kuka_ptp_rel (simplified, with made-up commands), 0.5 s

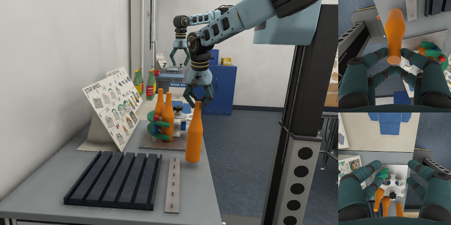R joints 95 64 -105 104 -91 81 32, 463 -306 317, -2 -3 -100, -99 -14 3, 45, tips 19 -31 131, 19 31 131, -19 31 131, -19 -31 131. L joints 62 75 -92 126 78 -61 -139, 336 217 220, -4 -26 -97, 99 -17 0, 17, tips 18 16 130, 19 -17 131, -19 -5 126, -19 5 126. Torso joints 925. Base. Camera 330 1049 426, 13 -95 -29, -99 -15 4

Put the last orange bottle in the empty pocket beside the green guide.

R: PTP_REL {A1 -0.07, A2 -0.09, A3 -0.04, A4 -0.03, A5 -0.05, A6 -0.08, A7 0.07}
R: GRIP(45.6)
L: PTP_REL {A1 10.89, A2 -11.59, A3 5.11, A4 4.70, A5 7.04, A6 -11.35, A7 15.97}
L: GRIP(2.7)
